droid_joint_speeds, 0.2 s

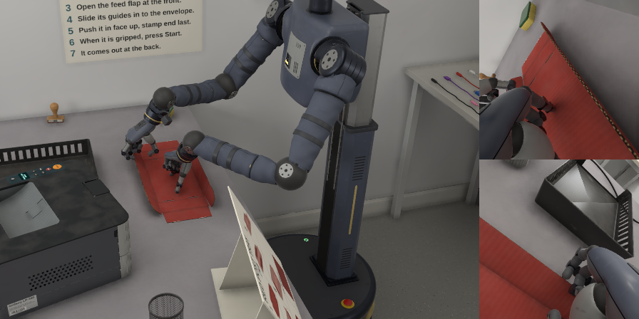R joints 30 15 -35 87 12 -77 33, 588 -119 35, -9 0 -100, 100 2 -9, 28, tips 16 17 107, 16 75 106, 6 44 74, -10 40 66, -22 39 60. L joints 34 22 -54 90 56 -59 -53, 501 10 12, 28 1 -96, 4 100 2, 61, tips 10 3 125, 11 -100 125, 6 -45 63, -10 -43 57, -22 -42 51. Torso joints 710. Base. Camera 894 1785 1176, -28 -81 -51, -95 31 3

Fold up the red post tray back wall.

[-0.04, 0.03, 0.01, 0.14, 0.00, -0.09, 0.02, 0.75, 0.000, 0.000, 0.000, -0.002, 0.005, 0.007, 0.000, 0.000, 0.000, 0.000, 0.000, 0.000, 0.000, 0.000, 0.000, 0.00, 0.00, 0.00, -0.01, 0.01, 0.00, -0.01, 0.52, 0.000, 0.000, 0.000, 0.000, 0.000, 0.000, 0.000, 0.000, 0.000, 0.000, 0.000, 0.000, 0.000, 0.000, 0.000, 0.000, 0.000, 0.000, 0.00]
